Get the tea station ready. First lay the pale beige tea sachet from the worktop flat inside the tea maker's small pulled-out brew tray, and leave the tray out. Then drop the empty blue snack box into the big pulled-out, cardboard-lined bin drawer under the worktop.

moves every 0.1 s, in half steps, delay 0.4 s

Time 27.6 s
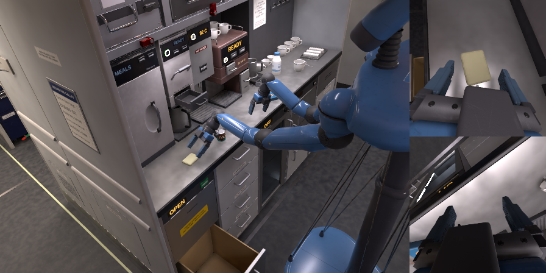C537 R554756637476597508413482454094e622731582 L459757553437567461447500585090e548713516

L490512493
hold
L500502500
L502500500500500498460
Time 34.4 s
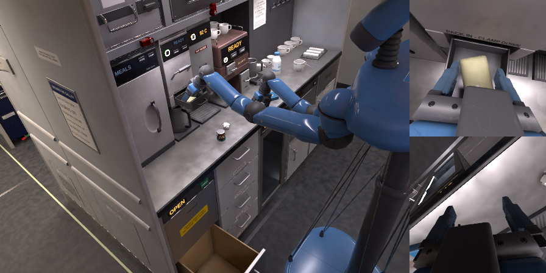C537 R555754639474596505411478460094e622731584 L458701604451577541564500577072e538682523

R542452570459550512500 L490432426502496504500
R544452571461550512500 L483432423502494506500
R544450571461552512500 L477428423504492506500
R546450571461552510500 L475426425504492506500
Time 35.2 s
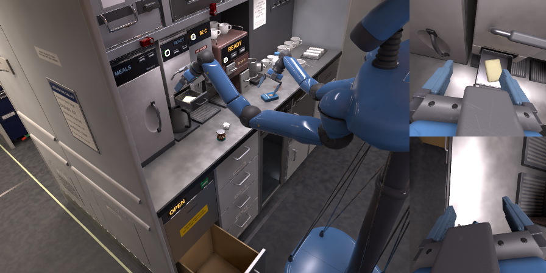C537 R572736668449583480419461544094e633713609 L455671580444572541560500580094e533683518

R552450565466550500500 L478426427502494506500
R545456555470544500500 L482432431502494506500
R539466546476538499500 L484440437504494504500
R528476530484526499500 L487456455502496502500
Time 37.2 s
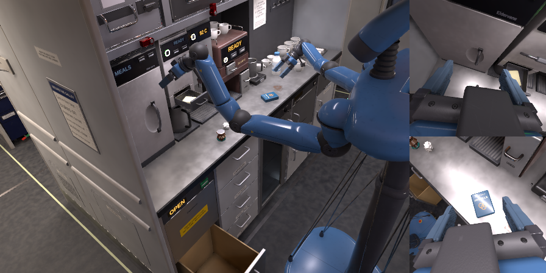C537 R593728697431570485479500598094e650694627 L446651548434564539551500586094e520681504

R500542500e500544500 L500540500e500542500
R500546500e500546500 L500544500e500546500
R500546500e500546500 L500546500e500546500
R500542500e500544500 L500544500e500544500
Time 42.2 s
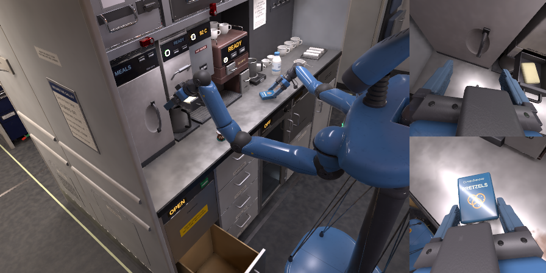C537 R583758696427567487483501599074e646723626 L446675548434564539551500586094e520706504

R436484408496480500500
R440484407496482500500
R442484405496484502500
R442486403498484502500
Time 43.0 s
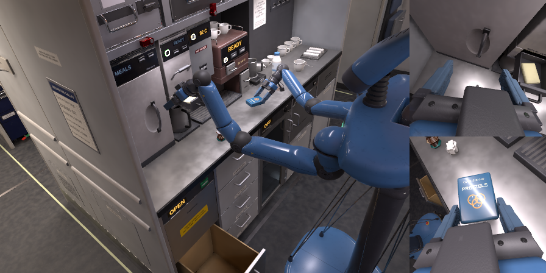C537 R557749659433566466459505591074e631739615 L446675548434564539551500586094e520706504

R458494398498488504500
R460494396498488502500
R464496394498490502500
R468500394498490502500
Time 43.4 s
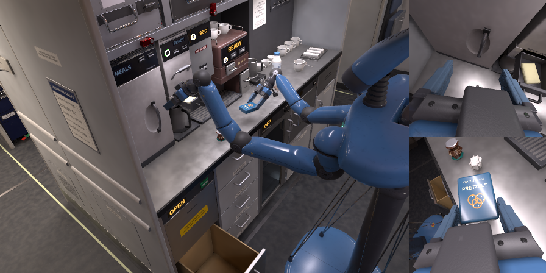C537 R545746638435564459450505587074e624747606 L446675548434564539551500586094e520706504

R472506394498490500500
R474508393498490498500
R477512391498490498500
R481516391500490500500
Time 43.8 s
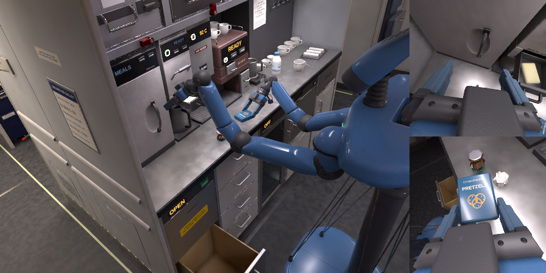C537 R537745615438563453443505582074e618754596 L446675548434564539551500586094e520706504

R486522393500490498500
R486526395500492498500
R486532397500492498500
R486536397500492498500
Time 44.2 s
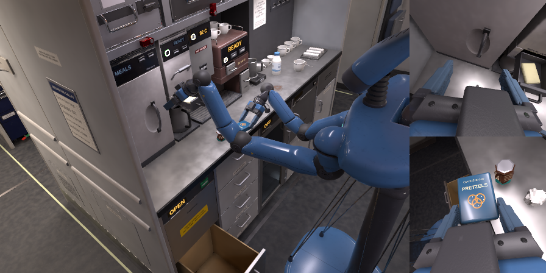C537 R531748591442563448438506578074e614761584 L446675548434564539551500586094e520706504

R486540399500494498500
R484546403502494498500
R480552405
R479556409500496498500
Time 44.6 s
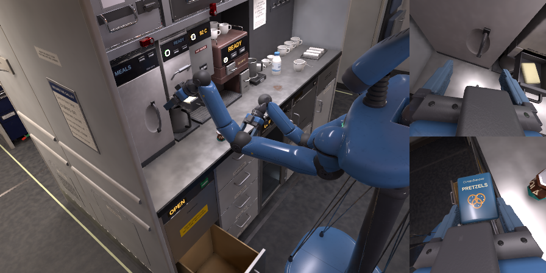C537 R528754568446564445433507574074e613768572 L446675548434564539551500586094e520706504

R475562413
R471564418
R469568424
R468572428
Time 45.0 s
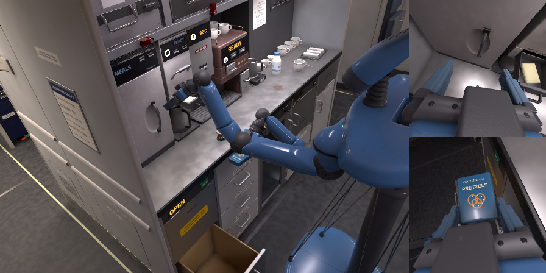C537 R523765546449565444430507571074e614773560 L446675548434564539551500586094e520706504

R466576430502502502500
R464578432502504502500
R462580436500506502500
R462580438502506502500
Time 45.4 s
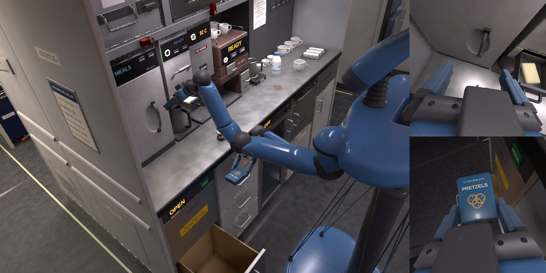C537 R517780528450566443430508571074e616777550 L446675548434564539551500586094e520706504

R464582440502508502500
R466582440502508502500
R468584442502510502500
R470582440502512502500
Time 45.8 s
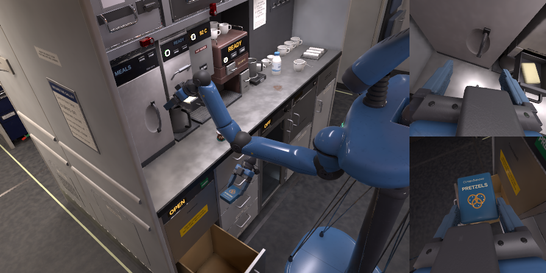C537 R509798513448566445432507573074e617778543 L446675548434564539551500586094e520706504

R474582437504512502500
R480582437504512502500
R488576439504512502500
R495568444504512502500
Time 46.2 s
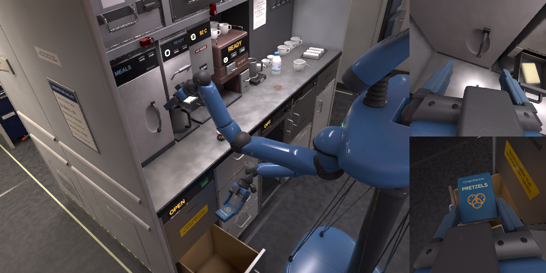C537 R502816500444566450436505577074e614776536 L446675548434564539551500586094e520706504

R499548458502510502500
R500528474502506502500
R501512488
R500502498
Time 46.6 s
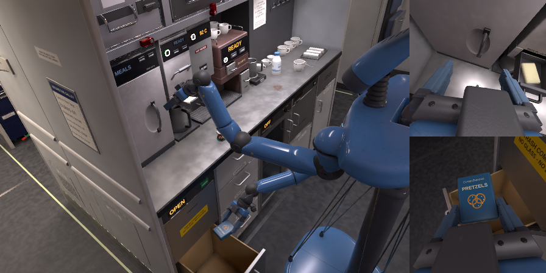C537 R498834486440567457443502582074e609771528 L446675548434564539551500586094e520706504

hold
hold
hold
R500506500e502508500 L502506500e500508500
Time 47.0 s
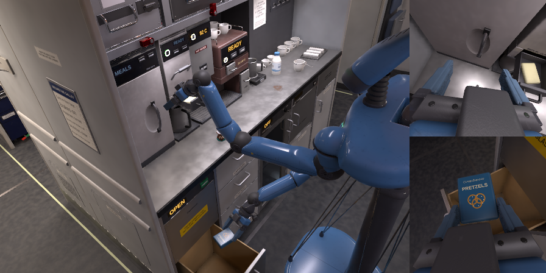C537 R498840481437567460446500584074e605767523 L446675548434564539551500586094e520706504

R500516500e502520500 L502516500e500518500
R500528500e502532500 L500528500e500530500
R500538500e500538500 L500538500e500538498
R500548500e494534498 L500548500e500548498
R500550500e490530497 L500550500e500550498
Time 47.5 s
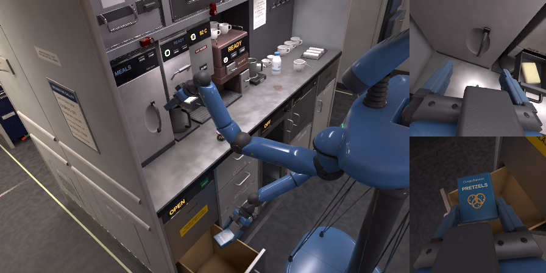C537 R498841481437567460446500584074e605767523 L446676548434564539551500586094e520706504

R498544500e494534498 L500544500e500546500
R500542500e496538498 L500542500e500544500
R500540500e500542500 L502538500e500540500
R500542500e500542500 L502542500e500544500
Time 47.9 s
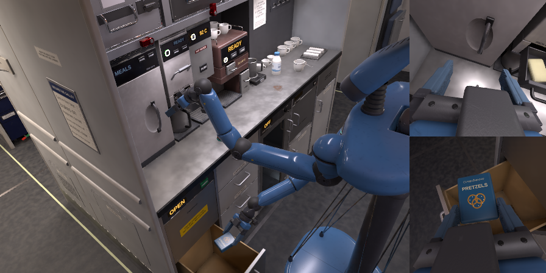C537 R498850481438567460446500584074e604774523 L446686548434564539551500586094e520715504

R500542500e500542500 L500542500e500544500
R500542500e500542500 L500542500e500542500
R500540500e502544500 L500540500e500540500
R500542500e500542500 L502542500e500542500
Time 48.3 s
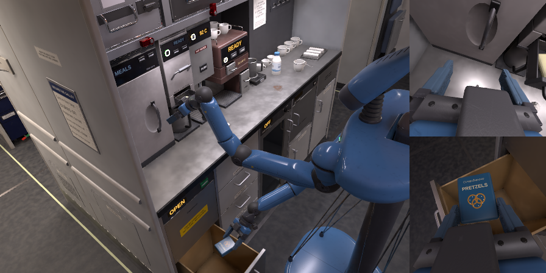C537 R498860481437567460446500584074e603782523 L446695548434564539551500586094e520725504

R500542500e500542500 L502542500e500544500
R500542500e500542500 L500542500e500544500
R500540500e502544500 L500540500e500540498
R500538500e504546502 L500538500e500540500
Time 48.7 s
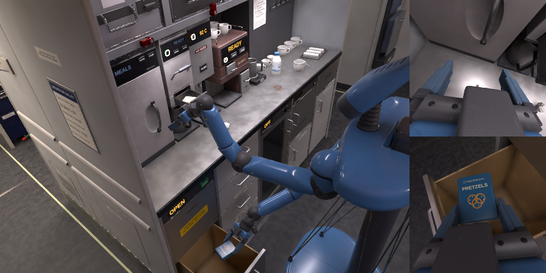C537 R498869481438567460446500584074e603792523 L446705548434564539551500586094e520734504

R502534500e510552501 L502532500e500534500
R502524500e512548503 L502522500e500524500
R500510500e506526502 L502510500
hold
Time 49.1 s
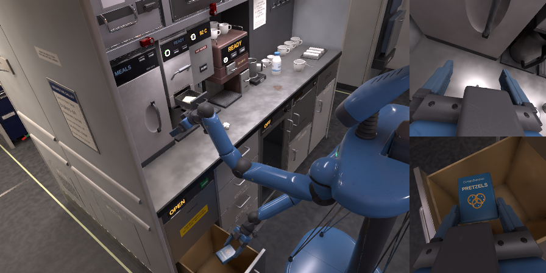C537 R498878481438567460446500584074e603801523 L446714548434564539551500586094e520744504

hold
hold
hold
R500500500500500500520
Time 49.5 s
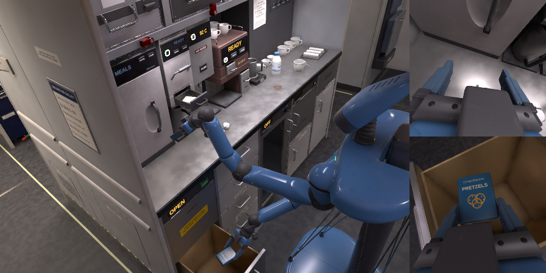C537 R498883481438567460446500584074e605810523 L446718548434564539551500586094e520749504

hold
hold
hold
hold
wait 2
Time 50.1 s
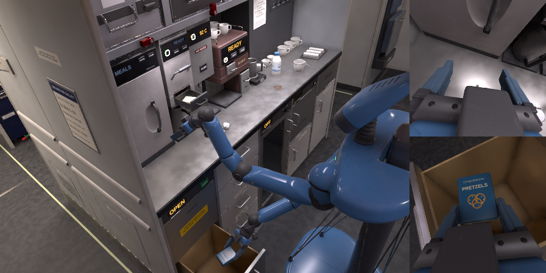C537 R498883481438567460446500584074e605810523 L446718548434564539551500586094e520749504

hold
R502498500
R508492504
R519482511
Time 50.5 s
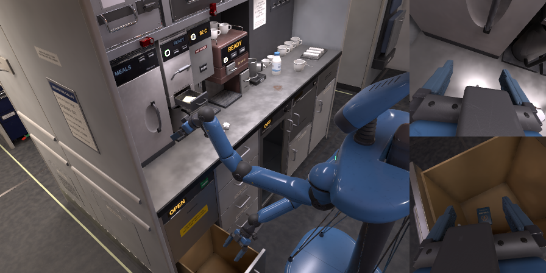C537 R498883481438567460446500584094e605810523 L446718548434564539551500586094e520749504

R531466520
R540454528
R544452529
R542456526
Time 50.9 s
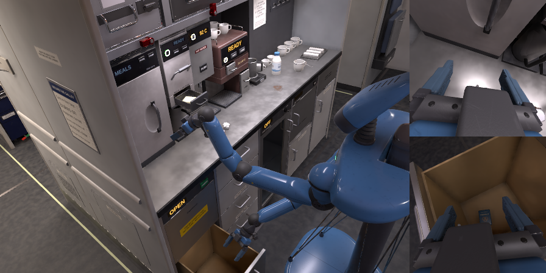C537 R499882481438567460446500584094e607812524 L446718548434564539551500586094e520749504

R531468518
R517480511
R506492504
hold
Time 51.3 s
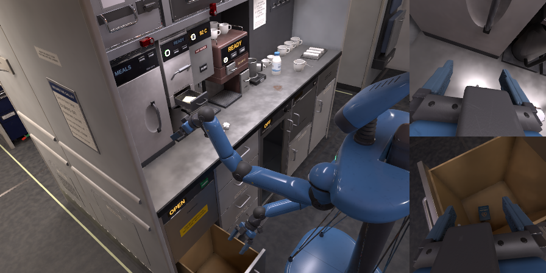C537 R507873487438567460446500584094e621823529 L446718548434564539551500586094e520749504

hold
hold
hold
hold
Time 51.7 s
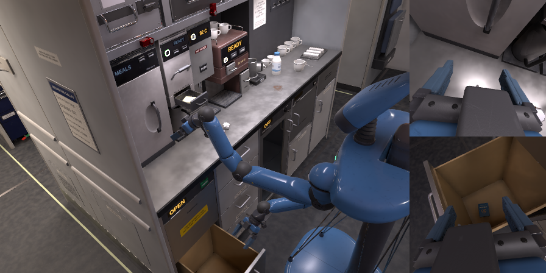C537 R512868490438567460446500584094e626827530 L446718548434564539551500586094e520749504

hold
hold
hold
hold
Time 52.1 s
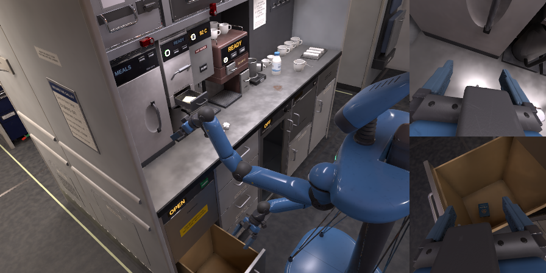C537 R512869490438567460446500584094e626827530 L446718548434564539551500586094e520749504

hold
hold
hold
hold
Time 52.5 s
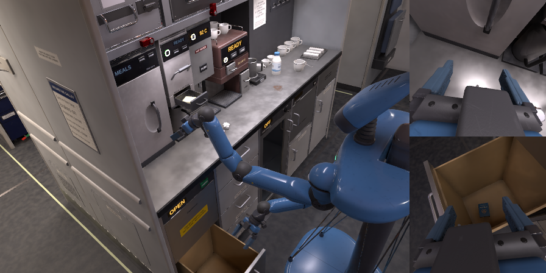C537 R511869490438567460446500584094e626827530 L446718548434564539551500586094e520749504

done
